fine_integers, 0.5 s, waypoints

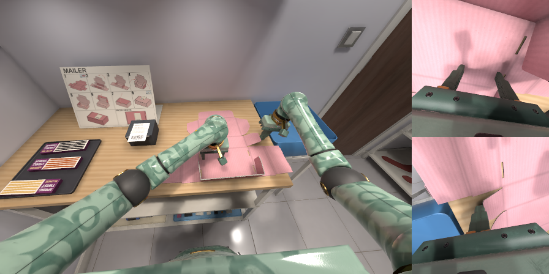R 553 -312 40, 8 22 -97, 0 98 22, 0. L 480 -64 16, 14 0 -99, 0 100 0, 70. Base. Head -5 49. Camera 134 -7 544, 66 -5 -75, -8 -100 0
55270,-31191,3985,73,30391,3416,0,47960,-6417,1588,-45,30025,14,7002,0,0,0,-812,8506

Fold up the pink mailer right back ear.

55430,-26084,5663,-5094,29727,2949,0,47891,-6365,462,42,30082,-16,7004,-1,6,1,-812,8506
